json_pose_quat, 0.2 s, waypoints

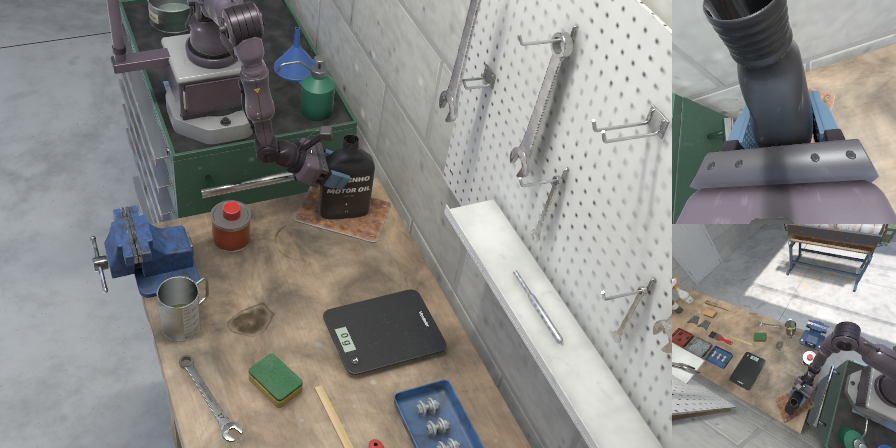R 339 193 133, 15 88 -45, 99 -17 1, 56. Camera 1670 -395 1460, -64 28 -72, 34 94 7
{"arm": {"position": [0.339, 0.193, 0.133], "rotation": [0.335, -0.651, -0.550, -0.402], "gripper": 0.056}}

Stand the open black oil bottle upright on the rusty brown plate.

{"arm": {"position": [0.339, 0.193, 0.134], "rotation": [0.337, -0.651, -0.549, -0.402], "gripper": 0.046}}
